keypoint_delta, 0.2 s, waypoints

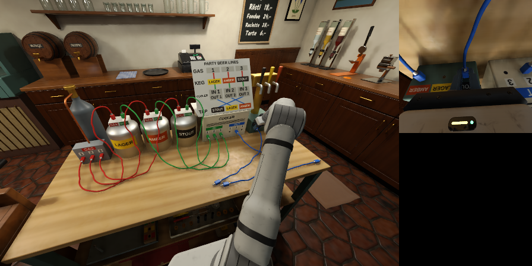R 387 539 785, -14 87 47, -96 0 -28, 15. Base. Camera 1396, 0 60 80, 100 0 0

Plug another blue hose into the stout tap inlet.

R500500500511500503489500497 B500500500
